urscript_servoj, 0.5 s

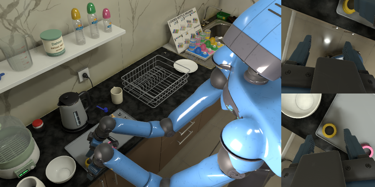R joints -25 38 81 -9 -91 16, 685 23 140, 48 5 -88, 10 -99 0, 67. L joints -4 28 104 8 -113 -16, 615 148 160, 32 -16 -93, -41 -91 1, 72. Torso joints 670. Base. Camera 306 690 1152, 13 -74 -66, -99 -16 -1
servoj([-0.4286, 0.6566, 1.4064, -0.1556, -1.5854, 0.2879]) # right
rq_move(73) # right
servoj([-0.0717, 0.4933, 1.8170, 0.1467, -1.9643, -0.2740]) # left
rq_move(61) # left
set_torso([0.670])
set_base([0.000, 0.000, 0.0000])

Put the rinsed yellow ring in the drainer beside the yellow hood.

servoj([-0.4295, 0.6045, 1.2818, -0.1582, -1.4093, 0.3156]) # right
servoj([-0.0802, 0.4925, 1.7555, 0.1208, -1.9647, -0.2762]) # left
set_base([0.000, 0.000, -0.0001])
